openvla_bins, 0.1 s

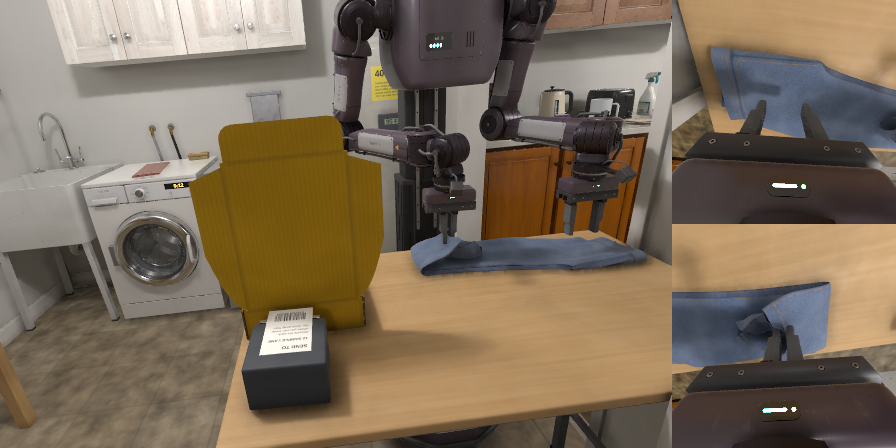R 266 32 893, 9 93 35, -100 8 4, 6. L 568 9 869, 8 93 35, -99 11 -5, 50. Base. Camera 436, -8 -93 -35

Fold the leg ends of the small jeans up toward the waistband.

122 126 128 128 127 127 15 128 128 128 128 128 128 116 128 128 128
